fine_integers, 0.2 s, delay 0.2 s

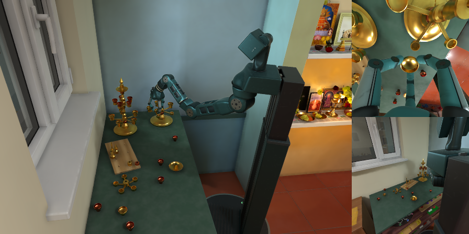R 602 -256 165, 0 1 -100, -100 -5 0, 35, tips 0 -26 152, 22 12 152, -23 13 152. Base. Camera 183 1200 1019, 17 -84 -51, -98 -21 3
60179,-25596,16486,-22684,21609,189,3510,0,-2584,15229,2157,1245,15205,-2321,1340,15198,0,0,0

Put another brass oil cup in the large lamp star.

60131,-28644,15168,-22256,22148,111,2056,0,-1810,14935,1174,655,14799,-1246,754,14798,0,0,0
